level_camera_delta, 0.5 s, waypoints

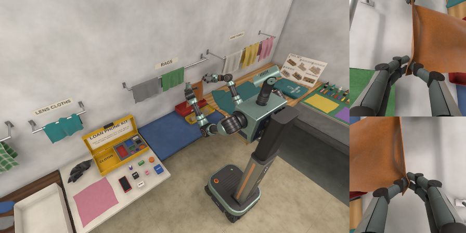R 253 922 1502, -85 29 45, -19 -95 25, 0, tips 0 -6 147, 12 5 147, -12 5 148. L 98 923 1389, 0 26 97, 18 95 -25, 0, tips 0 9 146, 12 -4 148, -12 -2 147. Base. Camera 2072, -2 69 73, 100 3 0

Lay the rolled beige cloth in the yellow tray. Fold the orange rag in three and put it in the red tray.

R453565565490500493500t500514493i500491496m500488495 L452566565490500492500t500486494i500513494m500509496 B500500500
